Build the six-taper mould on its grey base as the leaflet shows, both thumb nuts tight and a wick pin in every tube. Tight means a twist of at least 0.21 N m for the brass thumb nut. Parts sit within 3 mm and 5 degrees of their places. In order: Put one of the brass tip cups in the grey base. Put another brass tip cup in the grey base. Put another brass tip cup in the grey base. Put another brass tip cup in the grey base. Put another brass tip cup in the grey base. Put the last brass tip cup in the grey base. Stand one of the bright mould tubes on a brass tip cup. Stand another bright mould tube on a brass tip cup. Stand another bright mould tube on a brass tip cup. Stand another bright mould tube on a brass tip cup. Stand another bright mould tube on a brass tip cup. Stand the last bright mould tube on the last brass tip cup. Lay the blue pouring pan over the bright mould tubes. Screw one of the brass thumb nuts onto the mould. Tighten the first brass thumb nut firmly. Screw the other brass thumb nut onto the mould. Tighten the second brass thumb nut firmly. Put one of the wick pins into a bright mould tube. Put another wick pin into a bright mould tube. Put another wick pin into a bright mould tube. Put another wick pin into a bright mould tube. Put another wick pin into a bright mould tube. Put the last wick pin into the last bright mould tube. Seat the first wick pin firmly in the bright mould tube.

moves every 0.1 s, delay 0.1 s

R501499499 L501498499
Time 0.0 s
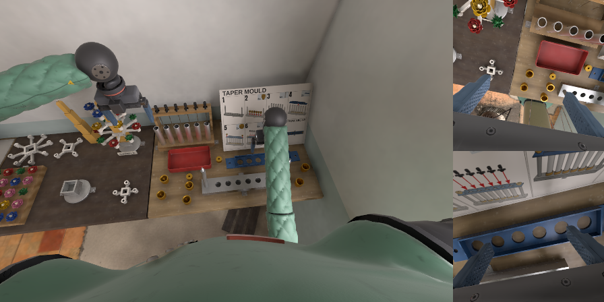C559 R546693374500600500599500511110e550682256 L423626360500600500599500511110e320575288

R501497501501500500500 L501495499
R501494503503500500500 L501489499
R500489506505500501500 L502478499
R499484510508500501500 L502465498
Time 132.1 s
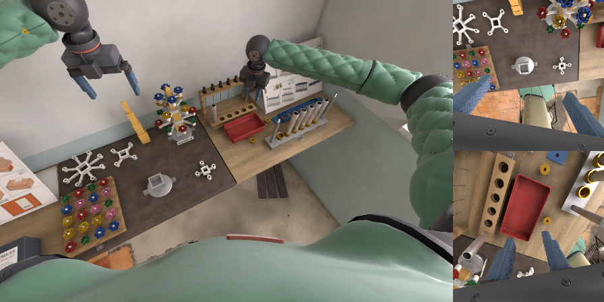C559 R520651416500600500590500456040e632590351 L422596359500600500599500511110e319564291

R446502509501494500500e448509527
R445503508501494500500e446509525
R447507508500494500500e447509522
R448512508500494500500e446510519
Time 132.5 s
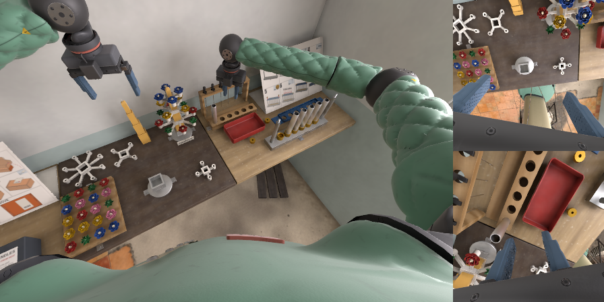C559 R499653419501600500593499464040e612593361 L422596359500600500599500511110e319564291

R458518507501494501500e453512513
R470526503501495501500e463514507
R486527501500497500500
R495520500
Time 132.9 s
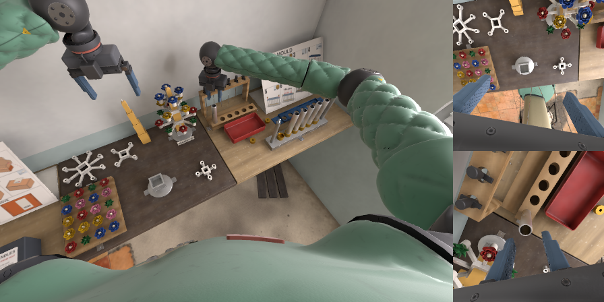C559 R485664422501600499595499470040e599598364 L423596359500600500599500511110e320564291

R501511500
hold
hold
hold
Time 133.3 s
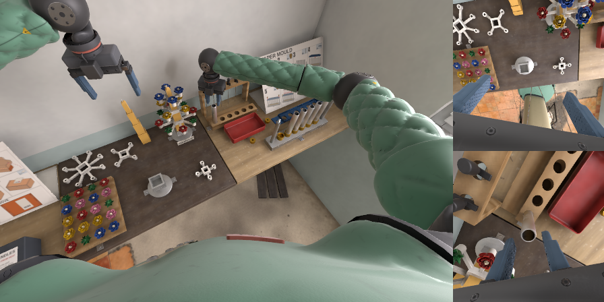C559 R485666422500600500595499470040e598599363 L423596359500600500599500511110e319564291

hold
hold
R502499498
R503499498
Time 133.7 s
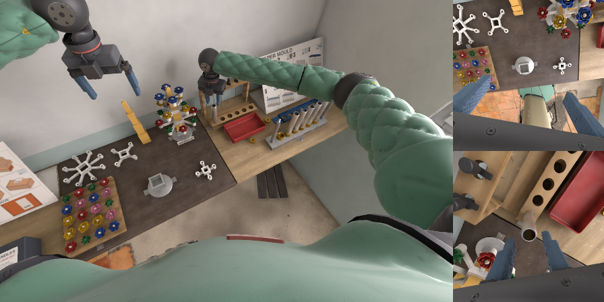C559 R485666422500600500595499470040e598600363 L423596359500600500599500511110e320564291

hold
hold
hold
R501505500
R501512500
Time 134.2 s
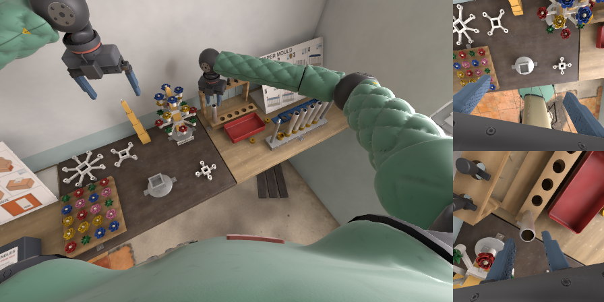C559 R486667422500600500595500470040e598600363 L423596359500600500599500511110e320564291

R501519500
R501521500
R501518499
R501512498
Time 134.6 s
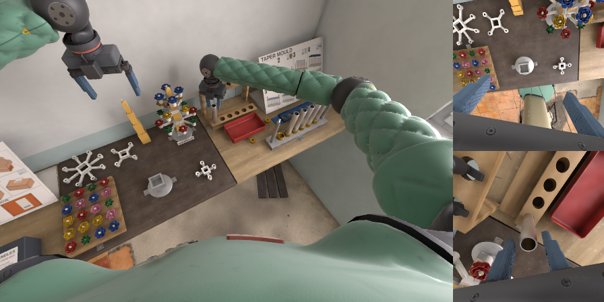C559 R486675422501600500595499470040e597604362 L423596359500600500599500511110e320564291

R501505499
hold
hold
R501498499500500500460
hold
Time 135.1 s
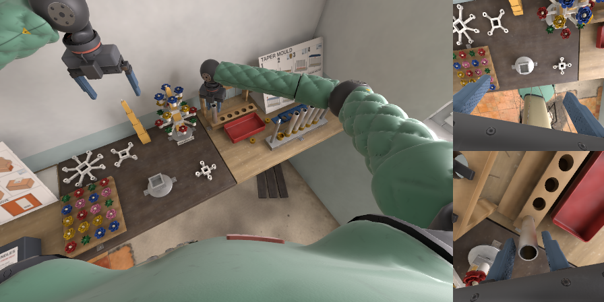C559 R486678422501600500595499470040e596605361 L423596359500600500599500511110e320564291

hold
hold
hold
hold
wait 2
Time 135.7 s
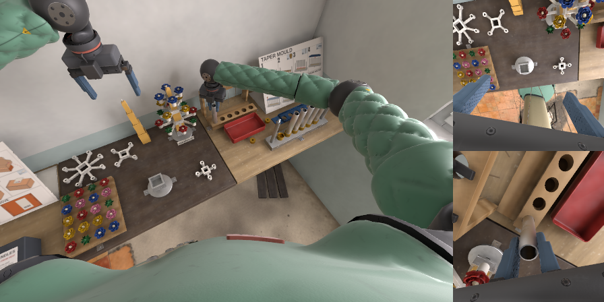C559 R486678422501600500595499470025e596605361 L423596359500600500599500511110e320564291

R501497499
R501491499e495495504
R501482499
R502468499
R506459498500501501500
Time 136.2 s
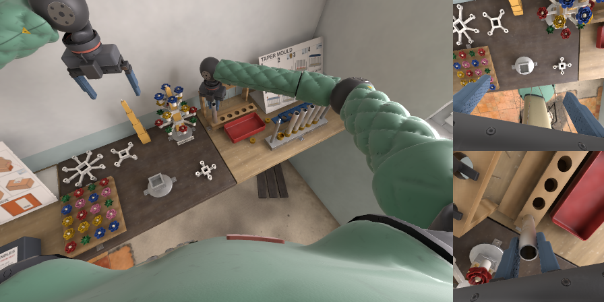C559 R486671422501600500595499470025e598601363 L423596359500600500599500511110e320564291

R518458498500503501500
R532464496500505500500e524485498
R544474494500506500500e532487493
R552481493500506500500e538490488
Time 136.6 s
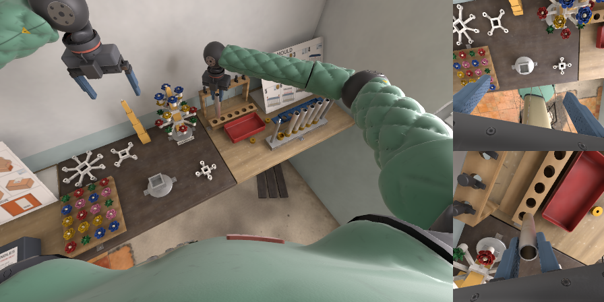C559 R495657421500600500594500465025e610595361 L423596359500600500599500511110e320564291

R554489492500506500500e538495484
R553491491500506500500e537495483
R553493489500507500500e538495480
R554495487500507500500e538495478
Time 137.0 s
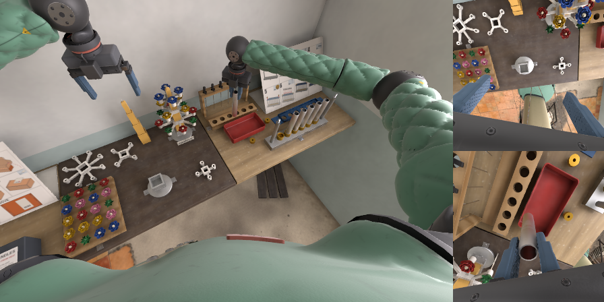C559 R516653418500600501590501457025e629592352 L423596359500600500599500511110e319564291

R553496486499506500500e537494477
R553495484499506500500
R552495482500506500500
R551496480500506500500
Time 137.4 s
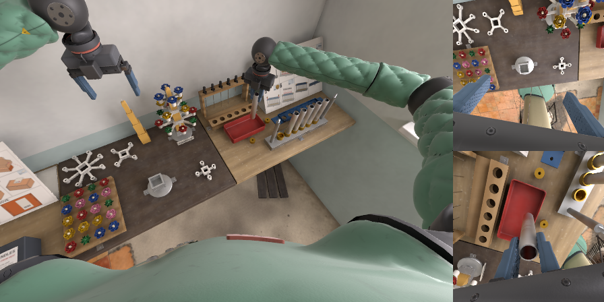C559 R538651412500600500586500449025e647588340 L422596359500600500599500511110e319564291

R551499478500506500500
R550501477500506500500e532490470
R545508477500506500500e528492471
R539515479500506500500e522496474
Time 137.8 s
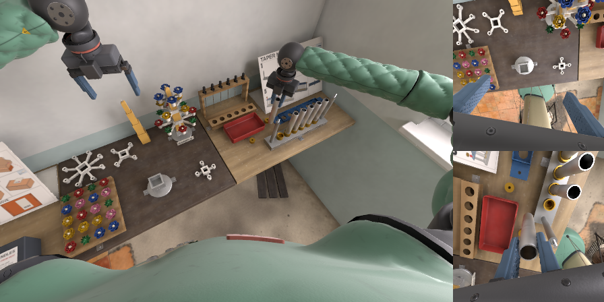C559 R561653402499600501580501440025e662584325 L422596359500600500599500511110e318565291

R526523485500505500500e511503484
R515527491
R505523496500502500500
R501515499
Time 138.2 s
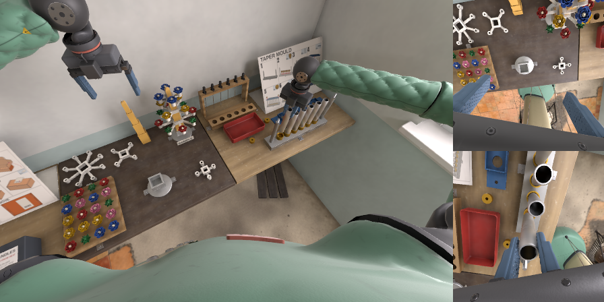C559 R569662398499600501577501437025e666585319 L422596360500600500599500511110e318565292

R499506499
hold
hold
hold
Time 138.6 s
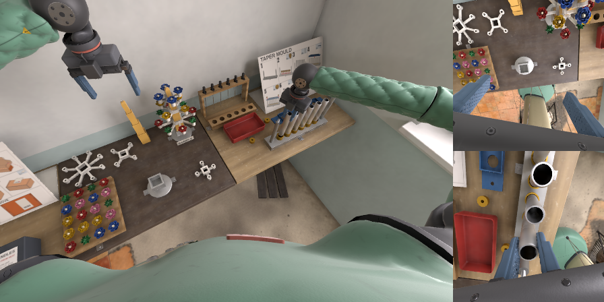C559 R569665398499600501577501436025e666586318 L422596359500600500599500511110e319564291

hold
hold
R498499500
hold
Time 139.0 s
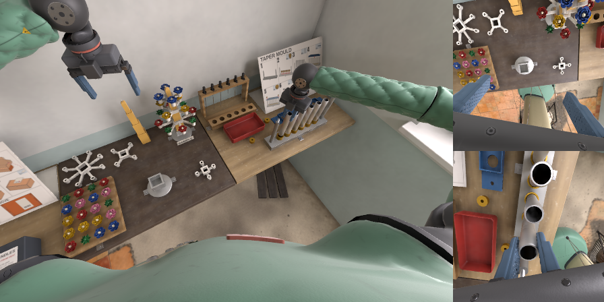C559 R569665398499600501577501436025e666586319 L422596359500600500599500511110e318565291

hold
hold
hold
R500499498
R500500497
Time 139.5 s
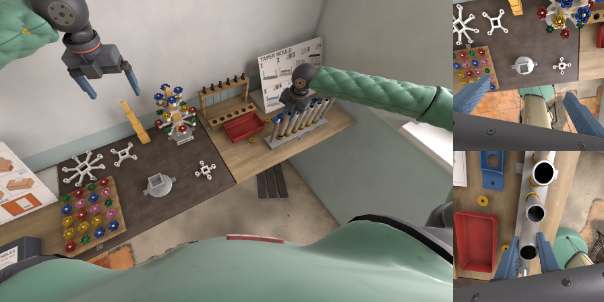C559 R568665398499600501577501436025e666586319 L422596359500600500599500511110e318565291

R500502497
R500503497
R500503498
R500503499
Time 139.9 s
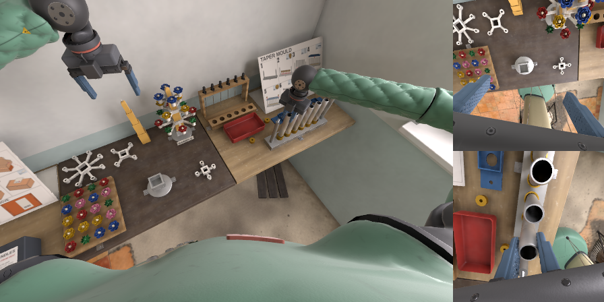C559 R569667397499600501577501436025e666586319 L422596359500600500599500511110e318565291

R500503499
R500504499
R499503499
R499503499
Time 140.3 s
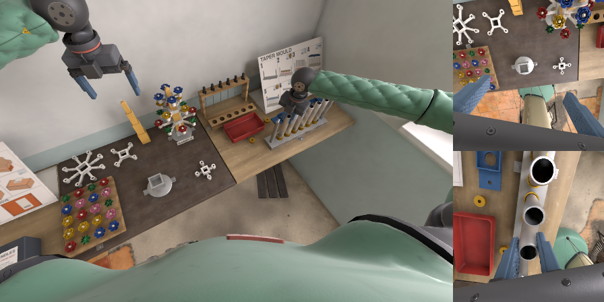C559 R568669397499600501577501436025e665587319 L422596359500600500599500511110e318565291

R500503499
R500503499
R500503499
hold
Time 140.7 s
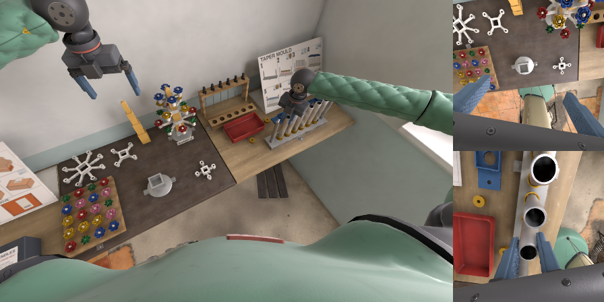C559 R569670398499600501577501436025e665588319 L422596360500600500599500511110e319565292

R500498499
hold
hold
hold
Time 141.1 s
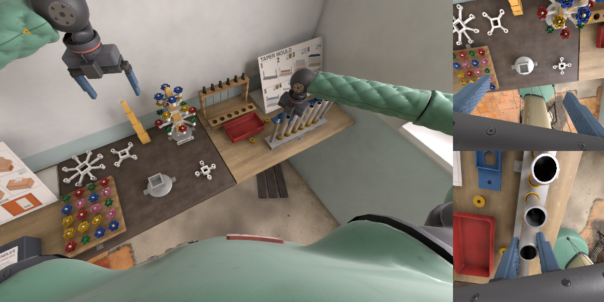C559 R568670398499600500577501436025e665588319 L422596360500600500599500511110e319565291

hold
hold
R500497498500500500515
hold
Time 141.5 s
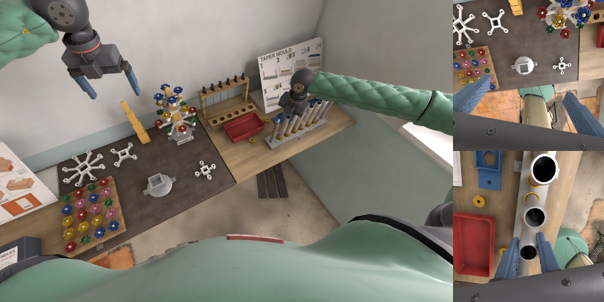C559 R569670397499600501577501436026e665588319 L422596359500600500599500511110e319565291

hold
hold
R500495499
R500487499
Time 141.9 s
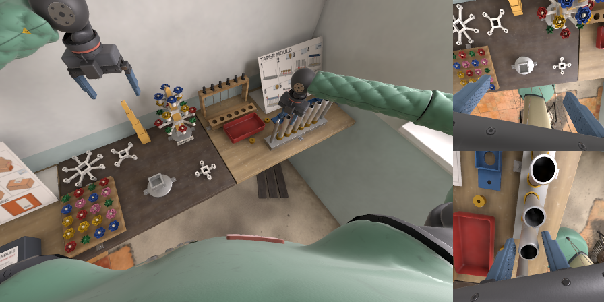C559 R569669397499600500577501436040e666588318 L422596359500600500599500511110e319565291

R500476499500500500530
R501466501500501500500
R506464509500503499500
R513469521500504500500
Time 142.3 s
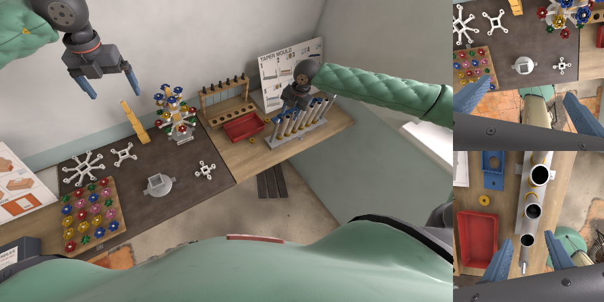C559 R570657399500600501576501435069e667584319 L422596359500600500599500511110e318565291

R520482533500505500500
R525495541500506500500e490499514
R527506544500507499500e487502517
R529512544500507499500
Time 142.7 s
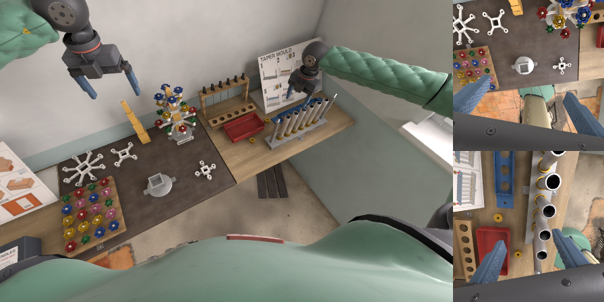C559 R581655417500600500569500428070e665582322 L422596360500600500599500511110e318564291

R528517541500507500500
R528521540501507500500
R527526537501507500500
R527530534501507499500
